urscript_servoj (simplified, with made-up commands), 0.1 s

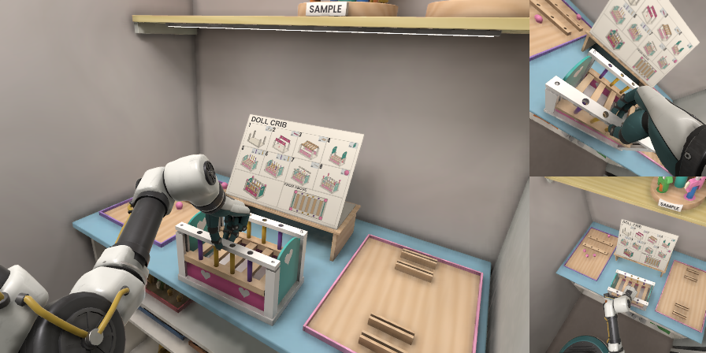R joints 5 33 100 15 -71 31, 466 -444 169, -1 -1 -100, 91 -42 0, 18, tips 15 29 124, 24 62 125, 6 62 125, -10 43 56, -22 41 51. Torso joints 440. Base. Camera -149 -585 601, 91 8 -40, 10 -99 3
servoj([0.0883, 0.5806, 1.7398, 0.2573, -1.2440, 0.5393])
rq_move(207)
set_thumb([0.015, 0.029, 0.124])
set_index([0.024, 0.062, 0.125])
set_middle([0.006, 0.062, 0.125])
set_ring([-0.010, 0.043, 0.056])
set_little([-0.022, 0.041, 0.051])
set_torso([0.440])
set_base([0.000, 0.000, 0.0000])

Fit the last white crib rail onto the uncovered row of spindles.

servoj([0.0831, 0.5742, 1.7277, 0.2511, -1.2283, 0.5364])
rq_move(247)
set_thumb([0.016, 0.042, 0.121])
set_index([0.023, 0.057, 0.123])
set_middle([0.006, 0.055, 0.123])
set_ring([-0.011, 0.042, 0.057])
set_little([-0.021, 0.041, 0.051])
set_base([0.000, 0.000, 0.0001])
